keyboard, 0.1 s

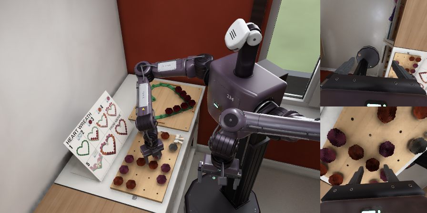R -84 1151 846, 0 100 1, 89 -1 45, 60. L 166 829 506, 0 100 0, -97 0 25, 110. Base. Camera 1213, -3 67 74, 100 4 0

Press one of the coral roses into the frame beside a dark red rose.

R> s2
